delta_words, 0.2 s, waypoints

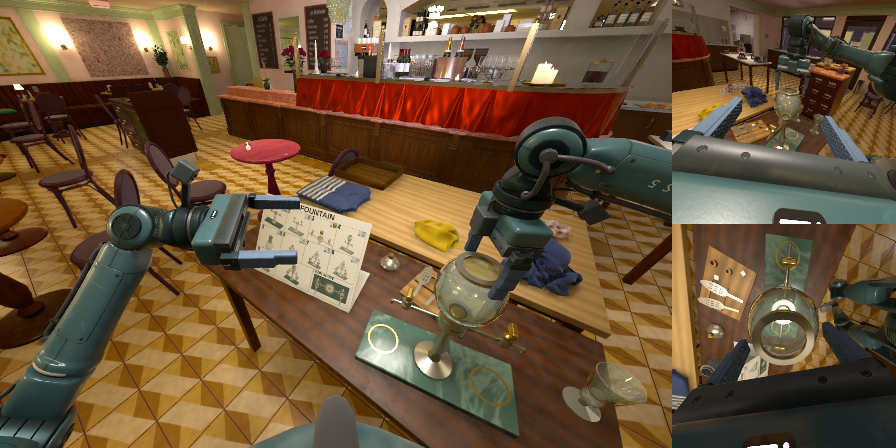R 259 298 283, 0 100 0, -12 0 -99, 102. L -70 213 285, 99 7 9, 9 11 -99, 110. Base. Head 0 36. Camera 1438, 0 59 81, 100 0 0

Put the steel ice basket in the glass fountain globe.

R up 12 away 1 ccw 1 close 26 L right 0 B500500500
